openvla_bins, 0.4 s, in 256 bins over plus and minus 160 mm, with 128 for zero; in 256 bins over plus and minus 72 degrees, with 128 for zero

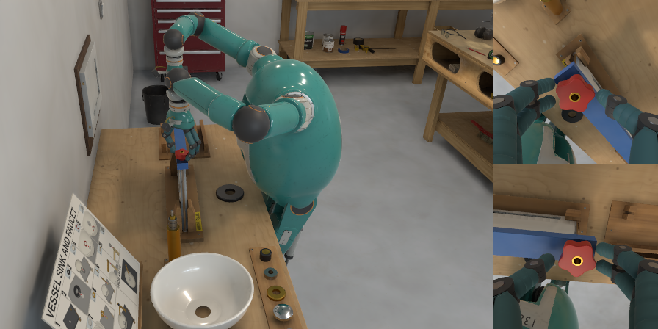R -264 -238 1833, -3 86 51, -31 -49 81, 48, tips 0 -34 146, 12 31 146, -12 32 147. L -201 -40 1506, -3 85 53, -86 -29 41, 48, tips 0 33 145, 12 -32 147, -12 -32 147. Base. Camera 1069, 3 -86 -51

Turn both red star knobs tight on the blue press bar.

128 128 129 131 50 82 98 128 128 128 128 128 128 128 128 128 128 128 127 131 50 82 97 128 128 128 128 128 128 128 128 128 128 128 128
